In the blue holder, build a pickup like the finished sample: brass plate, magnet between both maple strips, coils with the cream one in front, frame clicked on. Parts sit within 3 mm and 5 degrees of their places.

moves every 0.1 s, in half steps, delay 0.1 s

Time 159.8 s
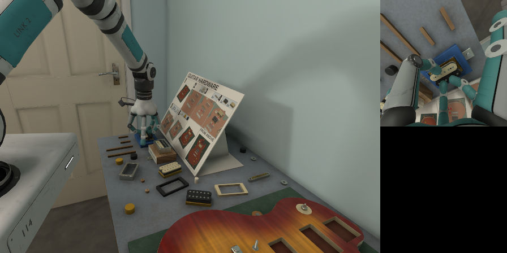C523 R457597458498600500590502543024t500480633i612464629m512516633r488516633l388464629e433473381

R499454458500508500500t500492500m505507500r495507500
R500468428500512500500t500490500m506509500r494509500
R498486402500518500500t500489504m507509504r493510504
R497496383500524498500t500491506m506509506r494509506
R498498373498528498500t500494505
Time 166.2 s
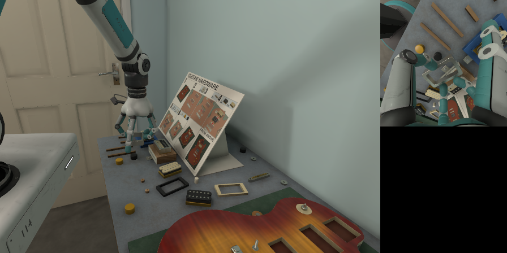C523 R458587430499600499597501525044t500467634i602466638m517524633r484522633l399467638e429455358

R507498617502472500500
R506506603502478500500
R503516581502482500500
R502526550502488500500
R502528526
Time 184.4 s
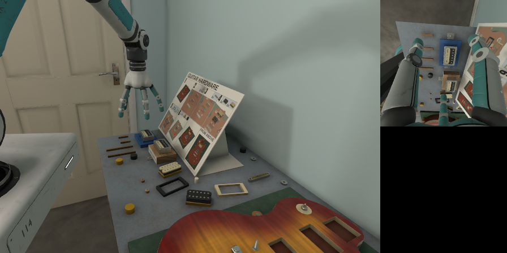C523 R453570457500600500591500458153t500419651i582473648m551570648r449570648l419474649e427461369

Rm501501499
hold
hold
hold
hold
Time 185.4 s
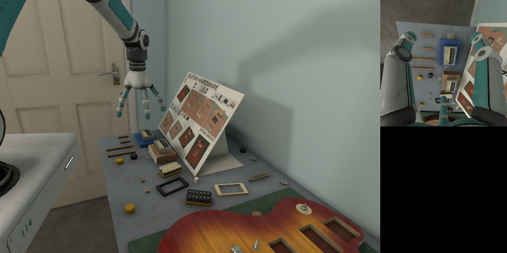C523 R453570457500600500591500458158t500410646i585473647m553573647r447573646l415472647e427461369

done
